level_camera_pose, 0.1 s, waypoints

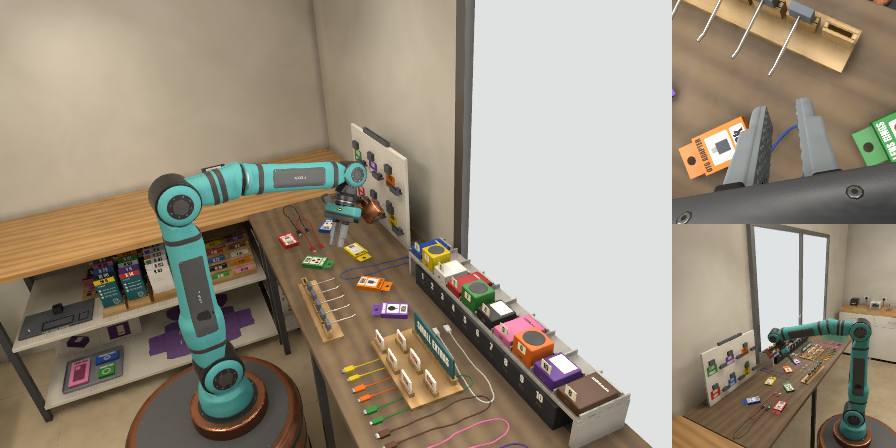R -83 809 1349, -29 86 -43, -83 0 56, 20. Camera 1759, -5 48 88, 99 11 0
R479702587471586457417500556020

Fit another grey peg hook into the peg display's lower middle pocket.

R473709578455586475452500588020
